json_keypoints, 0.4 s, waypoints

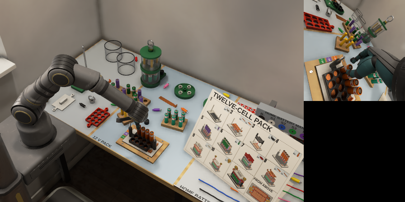R 358 -291 904, 0 0 -100, 87 50 0, 14, tips 13 20 104, 13 58 105, 6 36 62. Base. Camera -459 -913 2029, 60 40 -69, 56 -83 0
{"arm": {"points": [357.9, -290.9, 1023.8, 343.4, -299.0, 903.7, 372.8, -282.0, 903.8], "thumb": [12.6, 20.4, 104.1], "index": [12.9, 58.0, 104.9], "middle": [5.7, 36.0, 62.4]}, "base": [0.0, 0.0, 0.000]}

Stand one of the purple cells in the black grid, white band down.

{"arm": {"points": [423.9, -245.5, 1063.8, 408.2, -252.2, 943.7, 440.1, -238.5, 943.8], "thumb": [12.7, 19.6, 104.0], "index": [12.8, 58.9, 104.8], "middle": [5.7, 36.0, 62.7]}, "base": [0.1, 0.4, 0.000]}
